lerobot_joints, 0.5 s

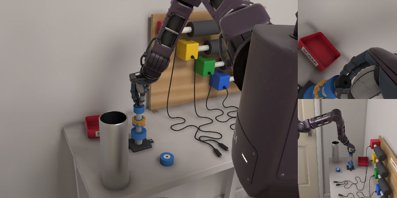R joints -24 121 -38 115 26 -36 142, 320 -521 186, 0 0 -100, 50 -87 0, 20, tips 13 22 104, 20 54 105, 5 55 105, -9 34 52, -18 33 46. Torso joints 851. Base. Camera 255 379 642, 3 -89 -45, -100 -4 2
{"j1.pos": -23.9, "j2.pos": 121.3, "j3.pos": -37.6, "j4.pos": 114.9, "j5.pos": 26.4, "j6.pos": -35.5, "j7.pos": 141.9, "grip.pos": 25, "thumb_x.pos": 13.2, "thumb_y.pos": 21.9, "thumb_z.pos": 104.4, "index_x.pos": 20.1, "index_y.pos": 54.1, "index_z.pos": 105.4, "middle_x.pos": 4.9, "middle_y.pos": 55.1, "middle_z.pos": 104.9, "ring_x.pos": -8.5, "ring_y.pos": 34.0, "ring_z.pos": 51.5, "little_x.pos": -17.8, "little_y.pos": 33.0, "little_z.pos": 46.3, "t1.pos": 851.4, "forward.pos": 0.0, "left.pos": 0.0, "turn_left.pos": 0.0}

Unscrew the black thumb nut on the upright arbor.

{"j1.pos": 21.0, "j2.pos": 109.2, "j3.pos": -69.9, "j4.pos": 99.9, "j5.pos": -24.1, "j6.pos": 7.9, "j7.pos": 121.9, "grip.pos": 6, "thumb_x.pos": 13.8, "thumb_y.pos": 38.7, "thumb_z.pos": 99.6, "index_x.pos": 18.7, "index_y.pos": 45.6, "index_z.pos": 103.0, "middle_x.pos": 4.8, "middle_y.pos": 47.4, "middle_z.pos": 101.9, "ring_x.pos": -8.5, "ring_y.pos": 34.0, "ring_z.pos": 48.9, "little_x.pos": -17.7, "little_y.pos": 34.2, "little_z.pos": 43.6, "t1.pos": 851.5, "forward.pos": 0.0, "left.pos": 0.2, "turn_left.pos": 0.0}
